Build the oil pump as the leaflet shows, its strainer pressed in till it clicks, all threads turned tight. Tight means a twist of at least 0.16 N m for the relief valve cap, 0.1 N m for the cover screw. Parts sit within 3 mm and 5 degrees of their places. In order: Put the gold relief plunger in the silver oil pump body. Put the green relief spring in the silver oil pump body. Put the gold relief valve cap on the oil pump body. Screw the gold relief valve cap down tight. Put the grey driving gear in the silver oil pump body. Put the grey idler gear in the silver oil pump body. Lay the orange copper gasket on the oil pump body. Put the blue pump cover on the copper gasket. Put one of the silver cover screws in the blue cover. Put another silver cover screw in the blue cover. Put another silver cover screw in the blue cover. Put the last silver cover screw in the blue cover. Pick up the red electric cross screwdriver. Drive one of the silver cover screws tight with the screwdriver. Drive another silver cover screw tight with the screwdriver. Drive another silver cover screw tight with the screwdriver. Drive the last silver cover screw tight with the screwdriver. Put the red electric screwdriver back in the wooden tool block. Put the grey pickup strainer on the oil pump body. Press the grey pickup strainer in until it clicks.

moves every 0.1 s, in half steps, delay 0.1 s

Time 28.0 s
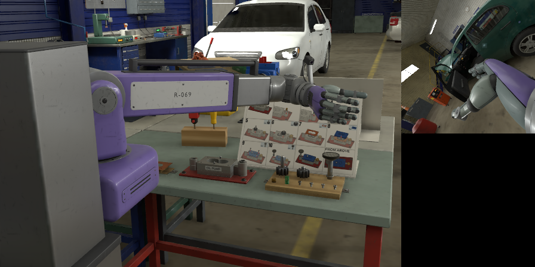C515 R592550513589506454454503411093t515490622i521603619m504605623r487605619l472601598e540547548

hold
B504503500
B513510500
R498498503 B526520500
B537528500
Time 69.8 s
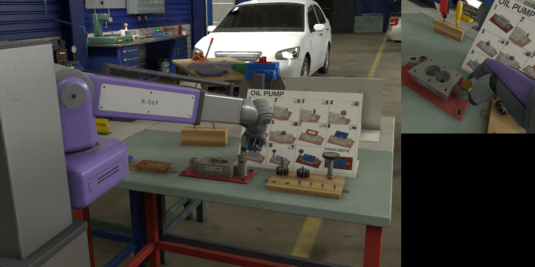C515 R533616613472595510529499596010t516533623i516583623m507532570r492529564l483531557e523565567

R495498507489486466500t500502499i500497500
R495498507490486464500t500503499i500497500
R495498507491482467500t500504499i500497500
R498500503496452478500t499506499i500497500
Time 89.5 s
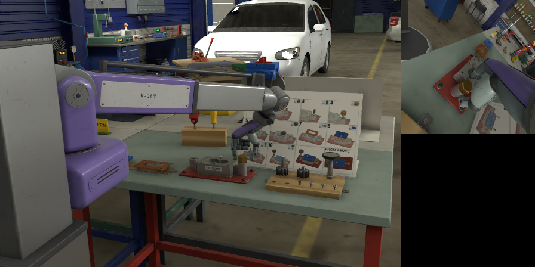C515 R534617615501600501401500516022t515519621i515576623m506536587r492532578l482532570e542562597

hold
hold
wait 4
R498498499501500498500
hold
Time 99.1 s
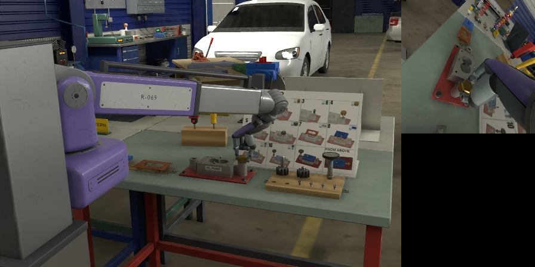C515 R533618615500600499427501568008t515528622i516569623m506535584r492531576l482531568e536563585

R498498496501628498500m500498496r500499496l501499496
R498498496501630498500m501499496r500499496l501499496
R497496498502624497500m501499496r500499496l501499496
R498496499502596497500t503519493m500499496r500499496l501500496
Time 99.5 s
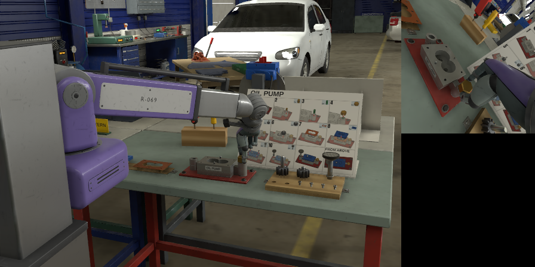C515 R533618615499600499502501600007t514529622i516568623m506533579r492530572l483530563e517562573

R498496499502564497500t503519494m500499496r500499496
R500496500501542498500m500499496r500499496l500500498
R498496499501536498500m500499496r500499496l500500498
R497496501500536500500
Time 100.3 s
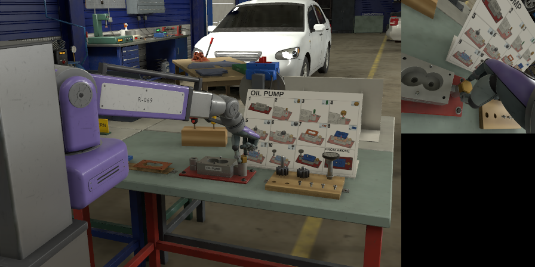C515 R533618615499600500569500573007t515528622i516568623m507532571r492528565l483531556e499562575

R496498502500604500500m500501499r500501498
R499498502500618500500
R499498502499626497500
R501498503497628498500
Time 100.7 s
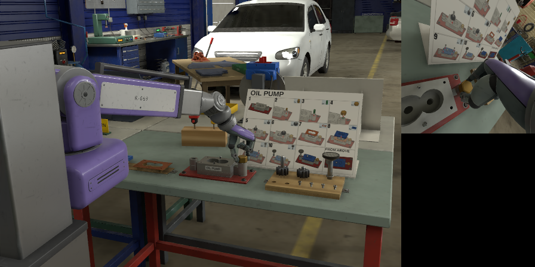C515 R533618615498600500598502521007t514528622i516568623m507532570r492529564l483531556e492562586

R499498504498630499500
R501498503498630499500
R501496503497608501500
R501496503497566501500
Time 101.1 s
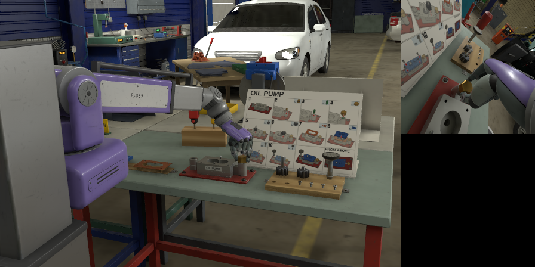C515 R533618615500600501581501442007t514528622i516568623m507533570r492529564l483531556e494563607

Rt506519493
hold
hold
R502496501t504511497i501489498r500500499
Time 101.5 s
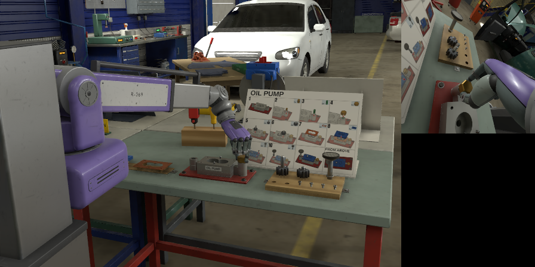C515 R533618615501600500561500421007t514529622i516568623m507533570r492529564l483531556e499563614

Rt500501500i500499500r500500499l500500501
R502494501t499499500i500501500r499500500l499500500
R502496501499494502500t500499500r499500500l501500500
R501498498499458502500t500499500r500500499l501500500
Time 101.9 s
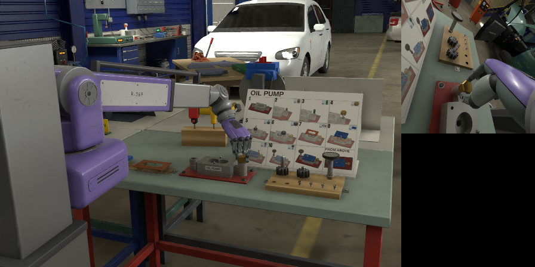C515 R533618615500600500561500421009t513527622i515571623m507533570r492529564l482531556e499563614

R499502497500418500500t500499500i500501500r501500500l501500500
R498500496500390500500t500495500i500504500
R498498496500384500500t501492500i500506500m500500506r500500503l500500502
R498498496502382501500m500500509r499501510l500500507
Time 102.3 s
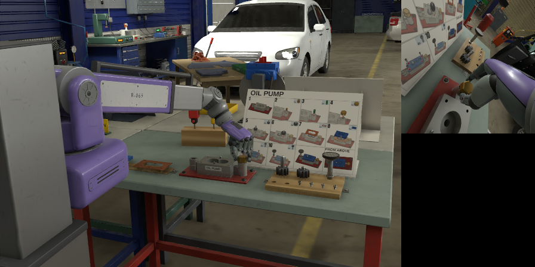C515 R533618615500600499592500462014t513524622i515573623m507533570r492529564l483531556e493563605

R498498496503382499500t502497500i500502500m500502508l500501511
R501498496503384499500m500501505r499502509l500501507
R501498496503386499500m500501503r500502505l499501507
R502498497503388499500m499501503l500500502
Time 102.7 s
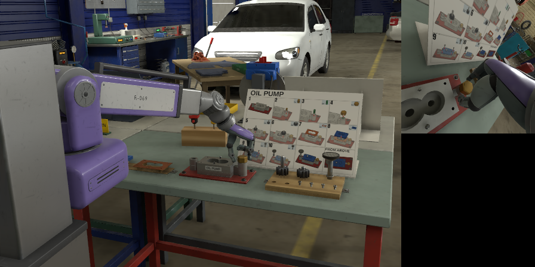C515 R533618615499600499594501535020t515519622i515576623m507534579r491530575l483532565e492562586

R502496497503392499500m499501503r500501502l500501505
R504496498503392499500m500501503
R504498498503386499500m500501503l500501502
R503498499502384501500m500501503l500500501
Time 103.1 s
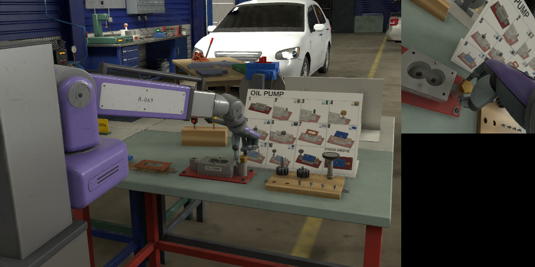C515 R533618615500600498548501588021t515519622i516576623m507534582r491532578l482532570e502562574

R503498499503382502500m500501503
R502496501503382502500m500501503
R502498501503380502500
R502498501501382503500
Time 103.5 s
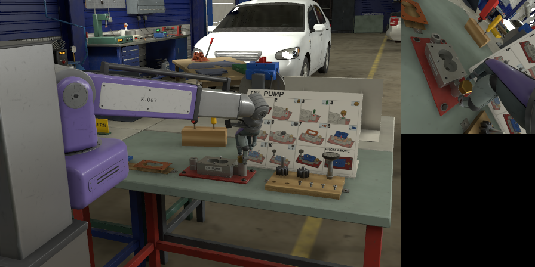C515 R533618615501600500474501597021t515519622i516576623m507536586r491532579l482532570e521562574

R502498501501382503500
R500496500499382502500
R500498500499382502500
R500498500499380502500
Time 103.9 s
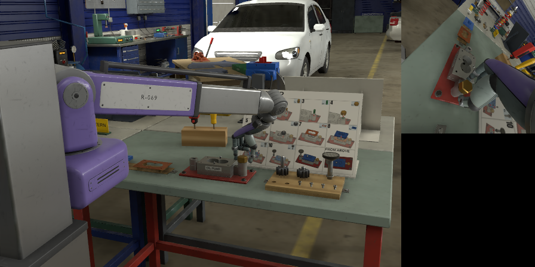C515 R533618615501600500415501553021t515519622i516576623m507536587r491532579l482532570e537563586

R502498501499382502500
R500496500499414502500
R499496502498454503500
R498496499
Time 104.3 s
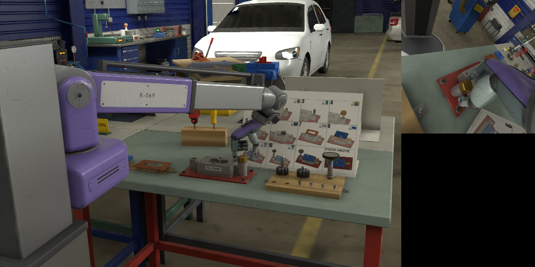C515 R534618615500600501400501490021t515519622i516576623m507536587r491532579l482532570e542563604

hold
R498498499500500500500
Rt500503500i500494500
R500496500t500505500i500492500
Rt500505500i500491500
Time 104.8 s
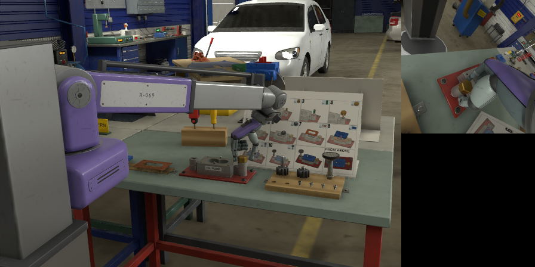C515 R533618615500600500401500487020t515520622i516575623m507536587r491532579l482532570e542563606

R499498497t500505500i500496500
Rt500504500
Rt500505500
R501498498500514500500t500505500i500498500
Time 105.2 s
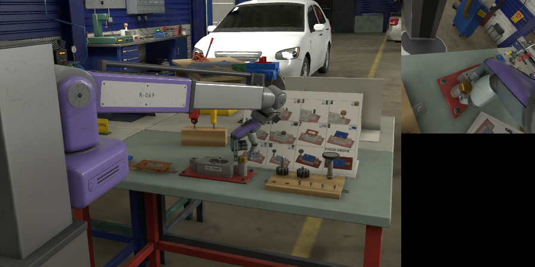C515 R533618615500600500401500487012t515526622i515571623m507536587r491532579l482532570e542563606

R501500498500556500500t500505500
R499500497500598500500t500505498i500490499m500500499r500500499
R499498497500622500500t501511496i502483497m500499496r500499496l501500497
R499498497501626498500t502517493i503476495m500498496l501499496
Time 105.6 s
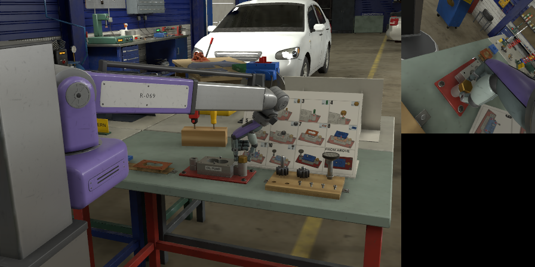C515 R533618615500600499402500518010t515529623i515571623m507536587r491532579l482532570e542563598

R501498498501630498500i503478495m500498496r500499496l502499496
R499498497501630498500t502518494m500498496r500499496l501499496
R499498497503630499500m500498496r500499496l501499496
R499498497501630498500m500499496r500499496l501499496
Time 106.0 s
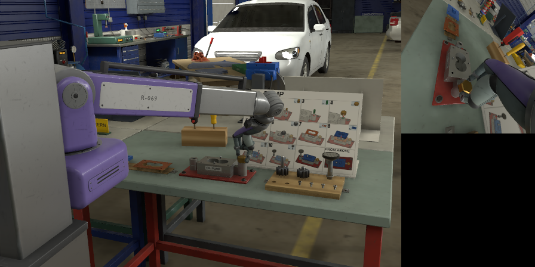C515 R533618615500600499446501584008t516528622i515568623m507534582r492531574l483531565e532563580

R499498497501630498500m500499496r500499496l501500496
R498498499502620497500m500499496r500499496l501500497
R498496499502588497500t501519493m500499496r500499496l500500497
R498496499502558497500t501518494m500499496r500499496l500500498
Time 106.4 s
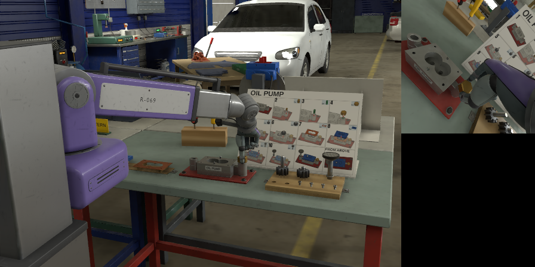C515 R533618615499600499526501597007t516528622i515568623m507533577r492529570l484530560e511562572

R498498499501540498500i503481496m500499496r500500496
R498498499499536497500t501512496i502488498m500500496r500500496l500501499
R498498499498536499500t500509498i501491499
R498498499500536500500t500509497m500501498r500500497
